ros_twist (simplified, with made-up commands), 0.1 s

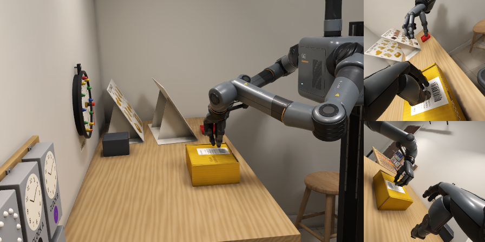R 452 -177 960, 48 31 -82, 61 56 57, 83, tips 17 -3 123, 28 96 125, 6 96 124, -13 40 67. L 513 53 907, 0 0 -100, -12 99 0, 10, tips 17 -34 123, 25 -60 125, 6 -61 125, -13 -40 67. Base. Camera 822 1445 1331, -13 -96 -23, -99 14 -5

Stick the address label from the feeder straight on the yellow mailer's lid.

right_twist: {linear: {x: 0.062, y: -0.122, z: -0.003}, angular: {x: -0.02, y: 0.15, z: 0.43}}
right_gripper: {position: 0.083}
right_thumb: {thumb_x: 0.000, thumb_y: 0.000, thumb_z: 0.000}
right_index: {index_x: 0.000, index_y: 0.000, index_z: 0.000}
right_middle: {middle_x: 0.000, middle_y: 0.000, middle_z: 0.000}
right_ring: {ring_x: 0.000, ring_y: 0.000, ring_z: 0.000}
left_twist: {linear: {x: -0.067, y: 0.003, z: -0.011}, angular: {x: 0.00, y: 0.00, z: 0.00}}
left_gripper: {position: 0.011}
left_thumb: {thumb_x: 0.000, thumb_y: 0.000, thumb_z: 0.000}
left_index: {index_x: 0.000, index_y: 0.000, index_z: 0.000}
left_middle: {middle_x: 0.000, middle_y: 0.000, middle_z: 0.000}
left_ring: {ring_x: 0.000, ring_y: 0.000, ring_z: 0.000}
cmd_vel: {linear: {x: 0.000, y: 0.000}, angular: {z: 0.00}}
